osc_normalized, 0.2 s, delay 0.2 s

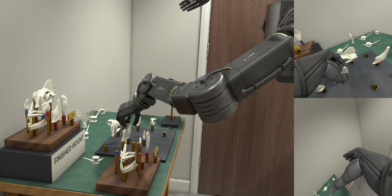R 427 -405 497, 72 46 -52, 47 -88 -11, 81, tips 13 -10 103, 18 89 104, 3 90 105, -11 90 102, -24 88 86. L 565 20 69, 0 -44 -90, -100 1 0, 19, tips 13 -24 104, 20 -56 105, 5 -55 105, -8 -34 55, -18 -33 50. Base. Camera 306 1133 424, 17 -96 -22, -98 -19 3

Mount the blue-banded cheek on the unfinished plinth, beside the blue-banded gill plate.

[0.000, 0.000, 0.000, 0.000, 0.000, 0.000, -1.00, 0.000, 0.000, 0.000, 0.000, 0.000, 0.000, 0.000, 0.000, 0.000, 0.000, 0.000, 0.000, 0.000, 0.000, 0.000, 0.000, 0.000, 0.000, 0.000, 0.000, 0.000, 0.63, 0.000, -0.024, -0.001, 0.000, 0.015, 0.000, 0.000, 0.019, 0.000, 0.000, 0.000, 0.000, 0.000, 0.000, 0.000, 0.000, 0.000, 0.000]
